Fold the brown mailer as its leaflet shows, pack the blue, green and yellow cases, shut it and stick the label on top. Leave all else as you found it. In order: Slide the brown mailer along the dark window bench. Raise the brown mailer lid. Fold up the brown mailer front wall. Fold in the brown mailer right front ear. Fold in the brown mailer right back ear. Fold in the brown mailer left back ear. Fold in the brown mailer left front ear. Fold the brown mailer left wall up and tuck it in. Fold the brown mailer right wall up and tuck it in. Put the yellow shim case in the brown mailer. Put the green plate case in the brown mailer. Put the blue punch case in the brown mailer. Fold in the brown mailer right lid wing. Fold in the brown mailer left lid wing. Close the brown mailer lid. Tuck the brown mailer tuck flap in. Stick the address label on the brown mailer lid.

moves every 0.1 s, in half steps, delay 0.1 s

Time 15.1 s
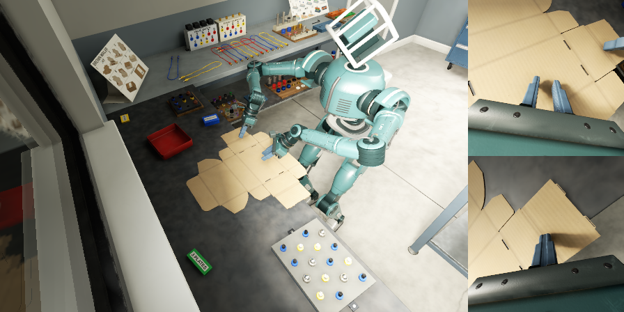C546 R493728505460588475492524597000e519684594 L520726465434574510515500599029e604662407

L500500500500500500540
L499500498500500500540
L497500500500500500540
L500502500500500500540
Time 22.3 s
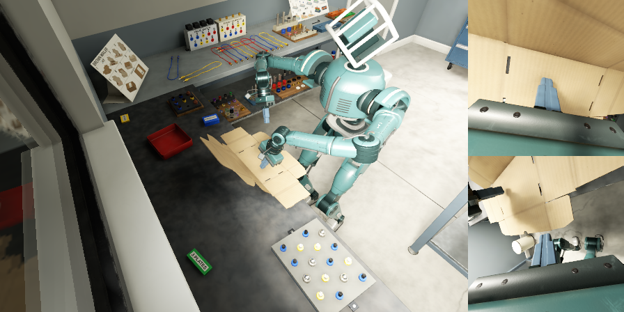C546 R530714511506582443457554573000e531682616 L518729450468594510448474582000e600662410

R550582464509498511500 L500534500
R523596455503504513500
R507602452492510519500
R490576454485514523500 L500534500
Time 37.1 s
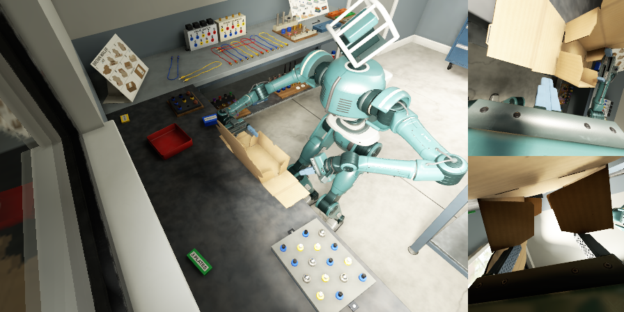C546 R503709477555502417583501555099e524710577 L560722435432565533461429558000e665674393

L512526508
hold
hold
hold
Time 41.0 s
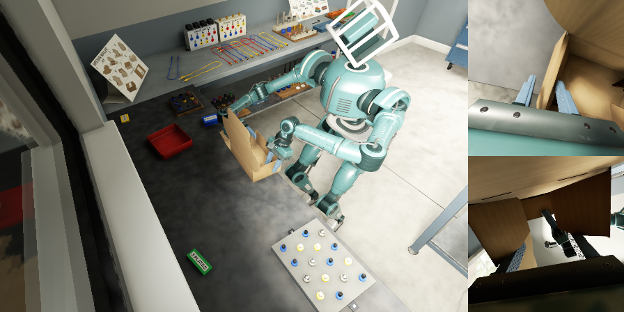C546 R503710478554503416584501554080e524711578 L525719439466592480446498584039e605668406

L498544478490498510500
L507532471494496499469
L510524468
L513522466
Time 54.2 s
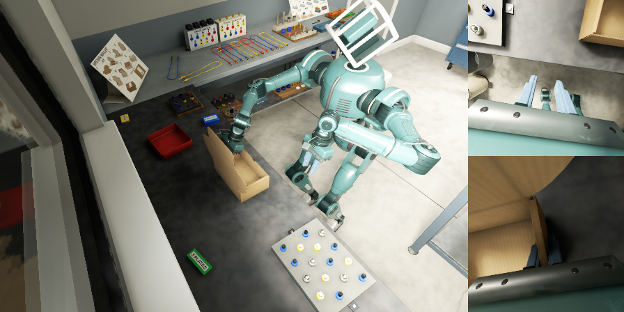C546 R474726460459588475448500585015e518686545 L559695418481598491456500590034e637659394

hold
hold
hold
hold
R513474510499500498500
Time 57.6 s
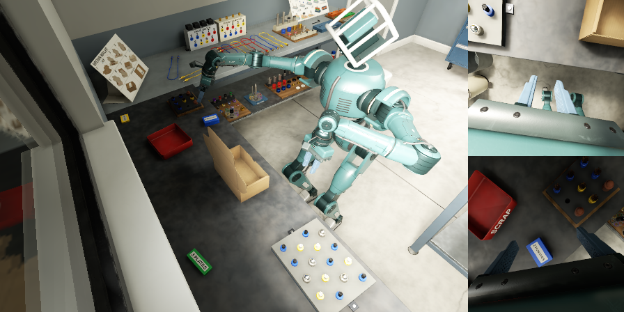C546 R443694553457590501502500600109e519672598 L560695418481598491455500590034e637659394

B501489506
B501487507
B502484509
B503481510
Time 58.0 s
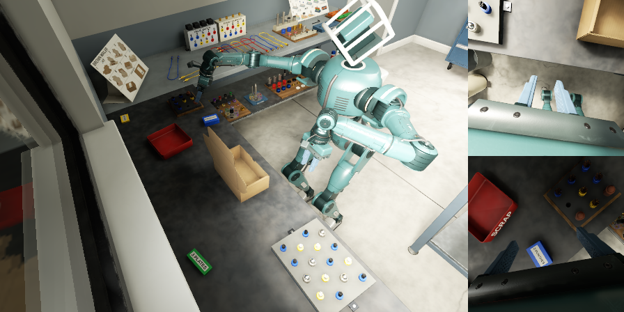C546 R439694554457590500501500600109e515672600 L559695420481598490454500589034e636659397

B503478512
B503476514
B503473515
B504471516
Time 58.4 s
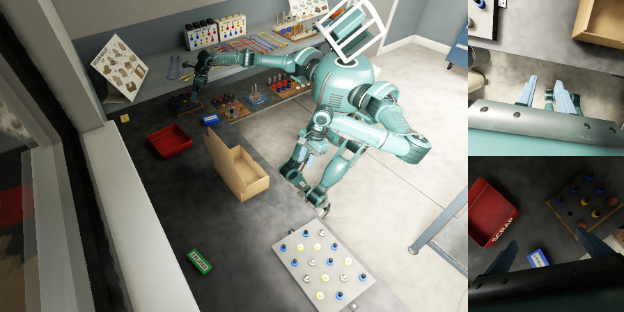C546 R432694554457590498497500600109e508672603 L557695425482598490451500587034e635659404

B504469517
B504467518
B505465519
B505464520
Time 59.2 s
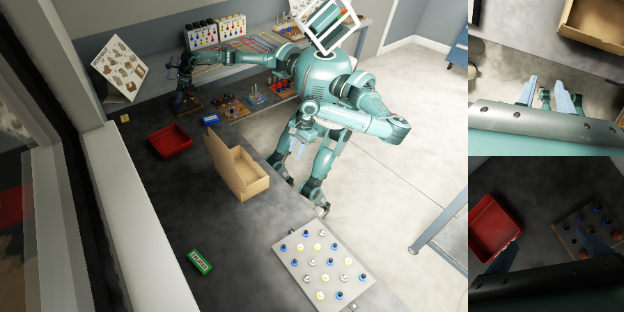C546 R412694554458590494486500599109e481672611 L549695440483598488441500581034e630659427

B506459523
B506459523
B505459523
B505459523
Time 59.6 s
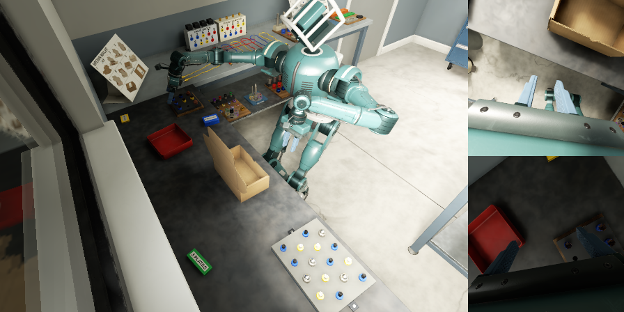C546 R399694553458590491479500598109e465672614 L544695448484598487436500577034e625659441

B506459523
B506460522
B505461521
B505461521
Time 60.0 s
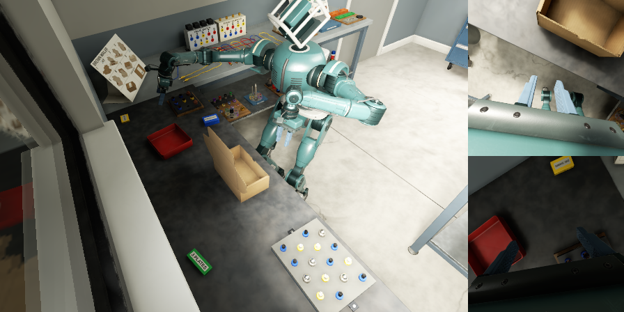C546 R387694551459591488473500596109e449672616 L538695456485598486431500573034e620659454

B505462521
B505464520
R500500500 B505466519
B504467519
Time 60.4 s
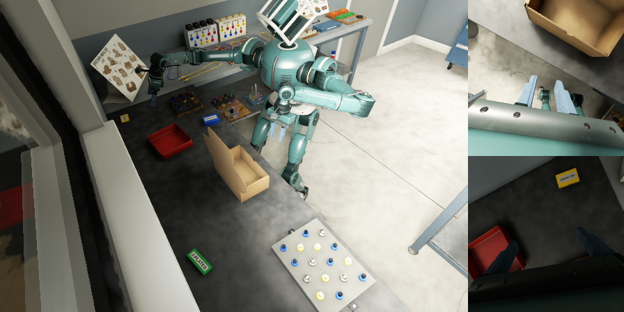C546 R376694548460591486467500595109e434672617 L533695463485598485427500568034e614659466

B504469518
B504471516
B504473514
B503476513
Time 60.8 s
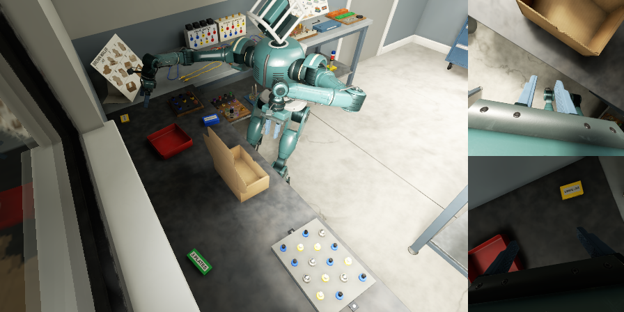C546 R367694546461590484463500593109e421672618 L528695468486598484424500565034e609659476

B502479512
B502481511
B502484509
B502486507
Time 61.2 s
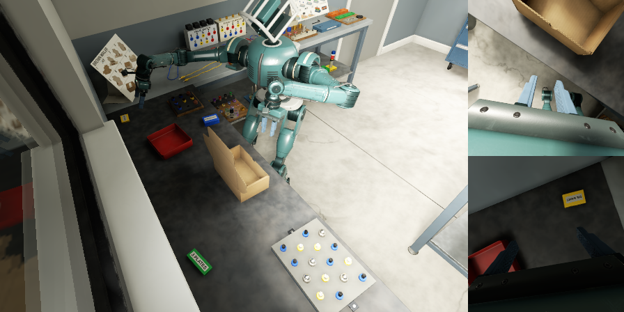C546 R361694544461590482460500591109e412672617 L525695471487598484421500562034e605659482

B501489506
B501492504
B501496503
hold
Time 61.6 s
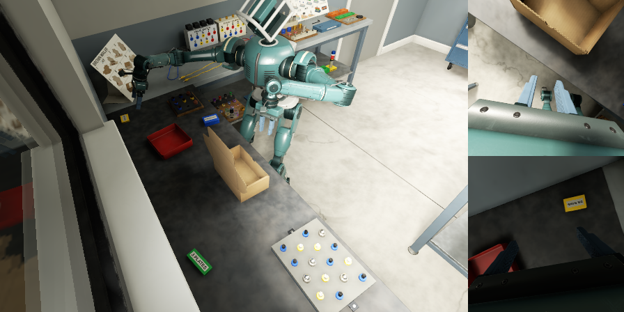C546 R358694543462590482458500591109e407672617 L523695473487598483421500561034e603659486

hold
hold
hold
hold
R495504504 L505500503500500500526
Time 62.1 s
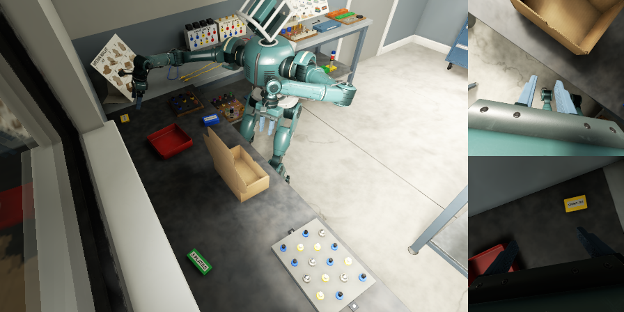C546 R358694543462590482458500591109e407672617 L523695473487598483420500561034e603659486

R469526523 L536498522500498500500
R440550544500502500500 L570496544500494500540
R426562555 L587496558500492500539
R424562555500502500500 L588496560500494500540
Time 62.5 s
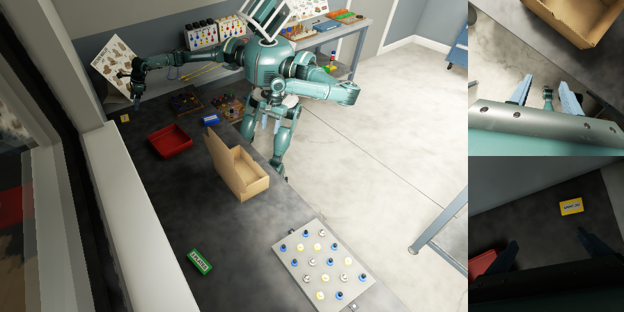C546 R352699547462591482458500591109e407673620 L530695477487598483419500559055e610660488

R424564555 L589498558502494499540
R428560551501502502500 L584498555502494499537
R455538534 L555500535
L521500513
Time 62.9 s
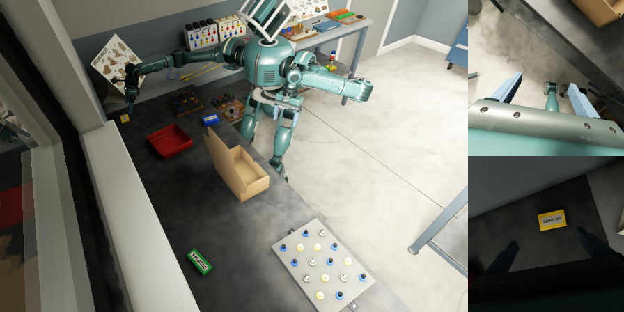C546 R337712559462591483460500591109e407677623 L548694490488598483417500555091e626663497

hold
hold
R500498500
hold
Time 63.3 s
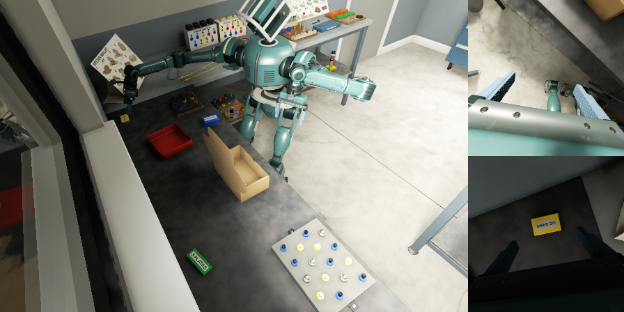C546 R335714560461591483460500592109e407677623 L551694491488598483417500555110e629663499

R492512496500500500493
R480534491
R471554487500500500486
R467560485
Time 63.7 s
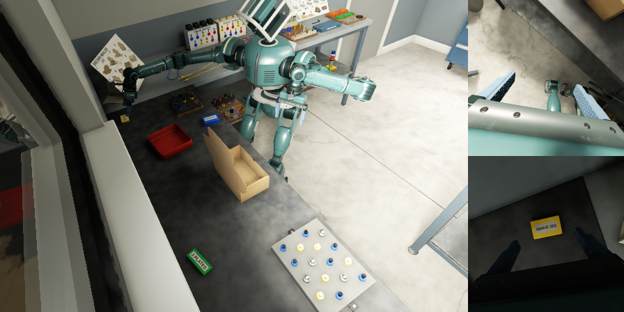C546 R332718559461591483460500592098e407678621 L551694491488598483417500555110e629663499

R474552490
R488538495
R497522500500500500468
R500510500
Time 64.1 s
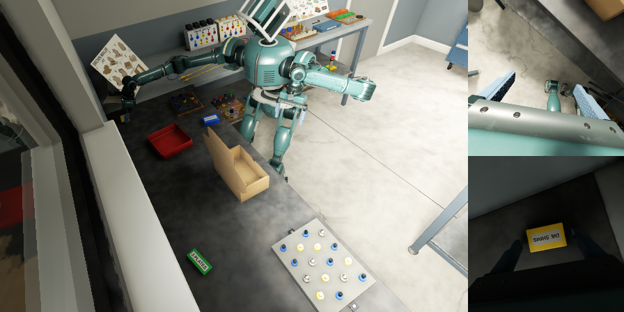C546 R328729557461591483460500592085e408681614 L551694491488598483417500555110e629663499

hold
hold
hold
hold
R504496502500500500492
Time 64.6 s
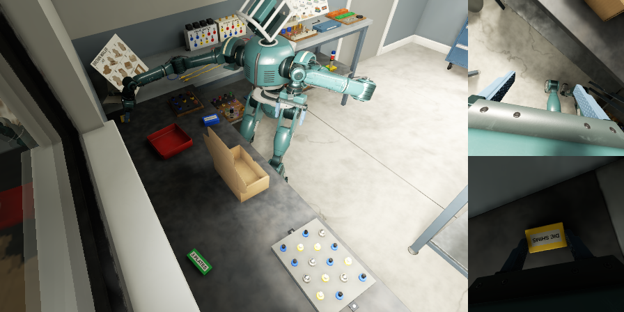C546 R328729557461591483460500591069e408681613 L551694491488598483417500555110e628663499

R511488504
R520464509
R526434512
R529408507
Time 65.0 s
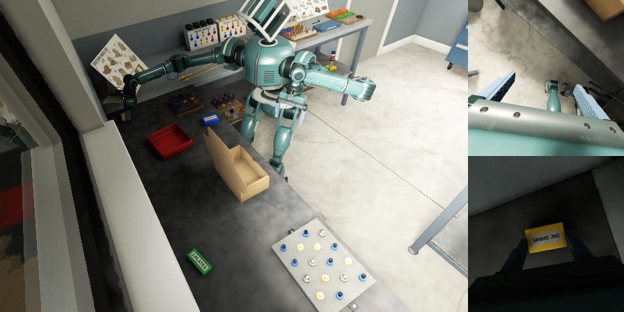C546 R331724559461591483460500591069e407681617 L551694491489598483417500555110e629663499

R532392492
R533384481
R534380475
R534380475
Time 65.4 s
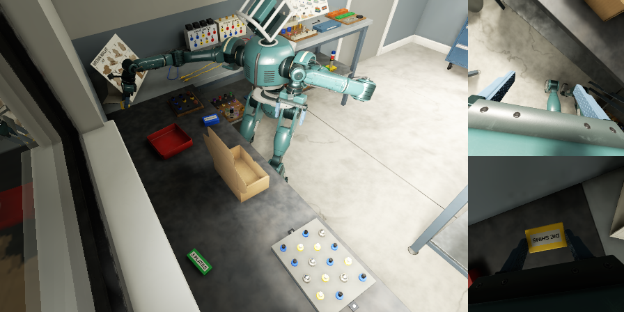C546 R337702557461591483460500591069e407674620 L551694491489598483417500555110e628663499

R533382478
R527408483
R514454491
hold
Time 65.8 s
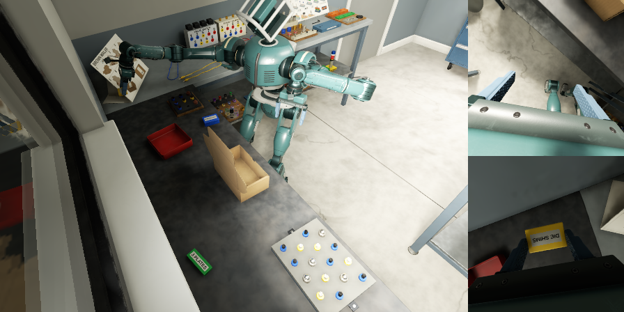C546 R344680552461591483460500591069e407664614 L551694491488598483417500555110e628663499

hold
hold
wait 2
B500501499
B499503496
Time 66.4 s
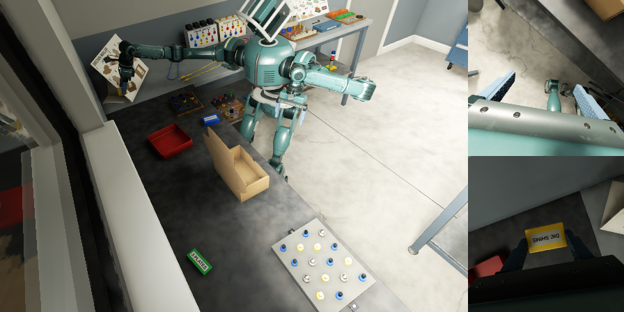C546 R343680552462591483460500591069e407664614 L551694491488598483417500555110e628663499

R500498500 B499506494
B499508491
B498510488
B497512486
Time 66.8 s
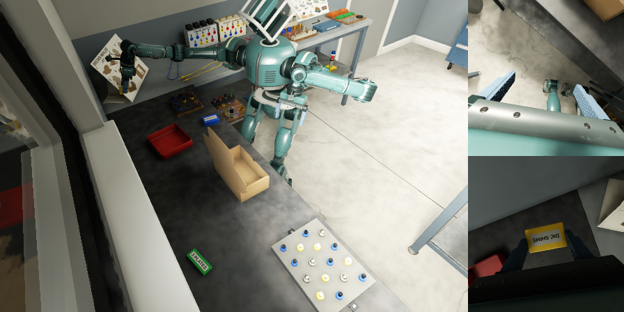C546 R345680555461591484461500592069e410664615 L551694490488598483418500557110e629663496

B497514484
B497517481
B497519478
B497521476
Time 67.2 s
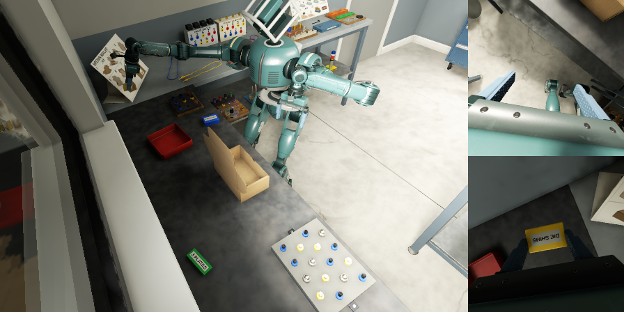C546 R349680563460591486466500594069e416664619 L551694487487598484421500561110e629663490

B496523474
B496525471
B495526469
B495528467
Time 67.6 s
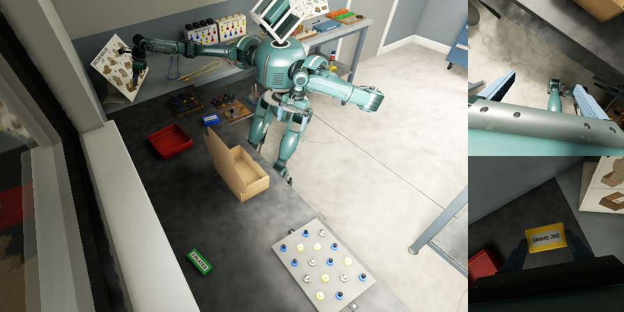C546 R355680574459591489474500596069e426664624 L551694482486598485426500567110e629663480

B495530465
B495532463
B495533462
B494534460
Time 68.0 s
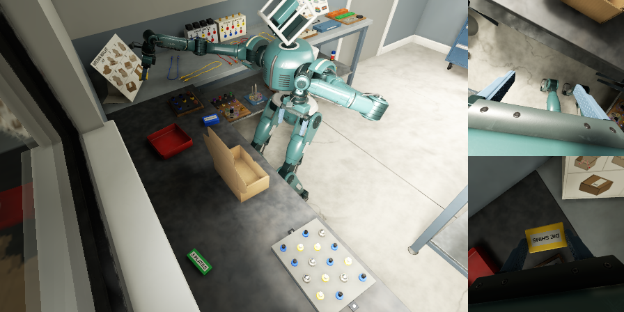C546 R365680588458591493484500599069e440664630 L551694476485598486433500574110e628663466

B494536459
B494537457
B494538456
B494539455
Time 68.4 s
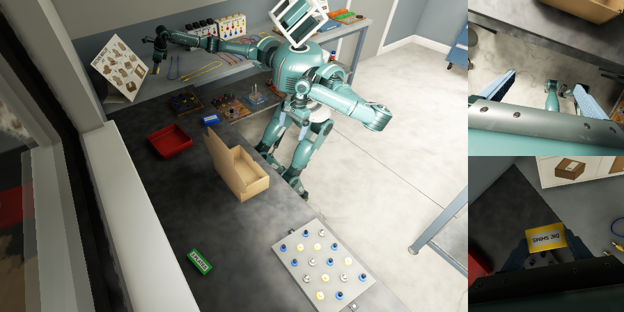C546 R379680602458591498496500600069e458664635 L549694469483598488442500582110e625663450

B494540454
B494541453
B493542452
B493542452
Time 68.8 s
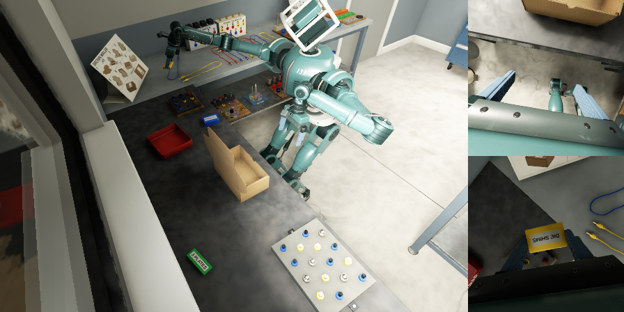C546 R396680617458591504509500600069e479664638 L547694462482598491454500589110e619663433

B494542451
B494543450
B494543450
B493543451
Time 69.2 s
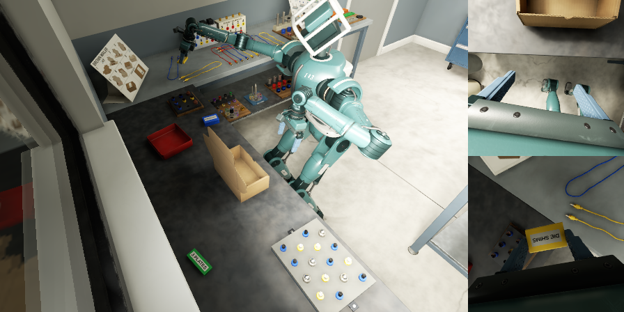C546 R415680629459591510523500597069e501664639 L543694454481598493467500594110e611663415

B493542451
B493542451
B494542452
B494541452
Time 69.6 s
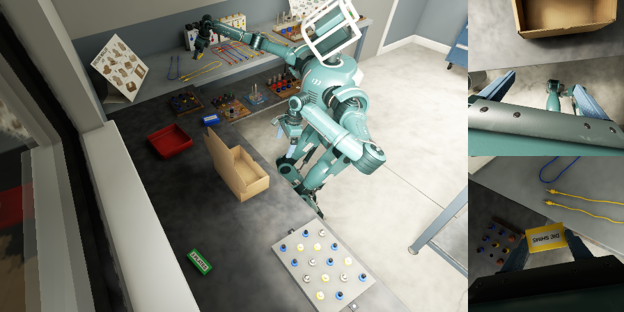C546 R437680639461591516537500593069e523664636 L538694448480598496481500598110e600663399

B494540453
B494540454
B494540455
B494539456
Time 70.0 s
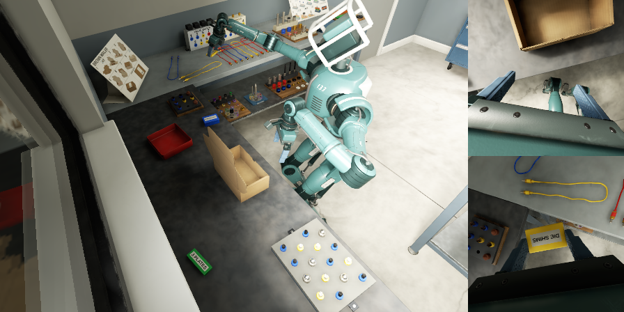C546 R459680645463591521549500587069e543664631 L533694442479598499495500600110e587663385

B494537457
B494535458
B494534460
B494533462
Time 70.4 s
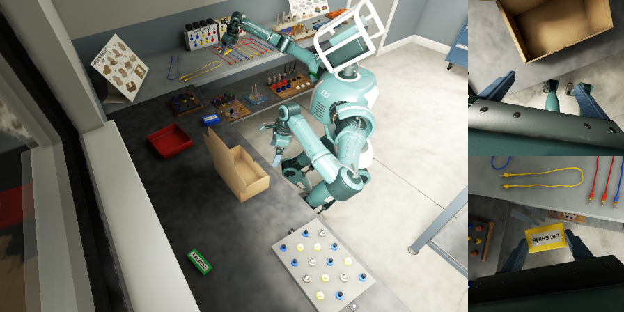C546 R479680648466591525560500580069e562664623 L527694437480598502507500600110e573663374

B495532463
B495530465
B495529467
B495527469
